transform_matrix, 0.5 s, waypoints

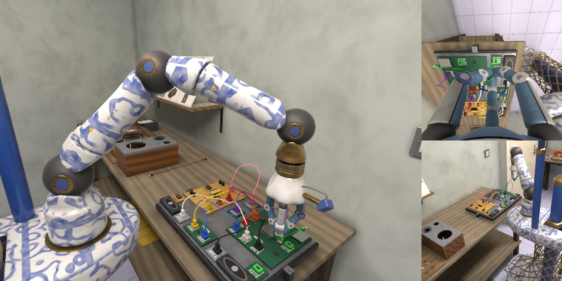R 437 -369 209, 1 0 -100, -86 51 -1, 1, tips 0 -7 146, 8 6 147, -6 5 146. Base. Camera 17 -637 588, 57 75 -33, 80 -60 2
matrix: -0.514 -0.858 0.006 0.437 -0.858 0.514 -0.002 -0.369 -0.002 -0.006 -1.000 0.209; gripper: 0.001; thumb: 0.000 -0.007 0.146; index: 0.008 0.006 0.147; middle: -0.006 0.005 0.146
base: 0.000 0.000 0.000

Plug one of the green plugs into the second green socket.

matrix: -0.611 -0.792 0.004 0.425 -0.792 0.611 -0.002 -0.338 -0.001 -0.005 -1.000 0.138; gripper: 0.000; thumb: 0.000 -0.002 0.144; index: 0.001 0.003 0.143; middle: -0.004 0.003 0.144
